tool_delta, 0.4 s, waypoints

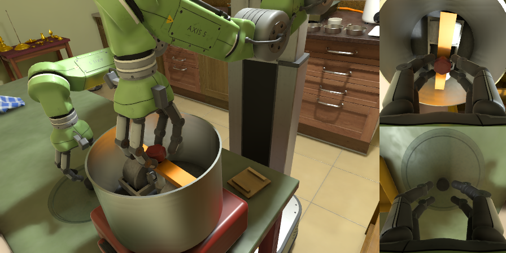R -328 455 531, 0 100 0, -70 0 -72, 34, tips 18 -25 147, 18 25 146, -18 25 146, -18 -25 146. L -90 286 370, 0 100 0, 65 0 76, 30, tips 18 23 147, 18 -23 147, -18 -23 147, -18 23 146. Base. Camera 535, -5 54 84, 100 10 0

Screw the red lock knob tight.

R500500500500500500501t500500500i500500500m500500500r500500500 L500500500500501410487t500493500i500507500m500505500r500492500 B500500500
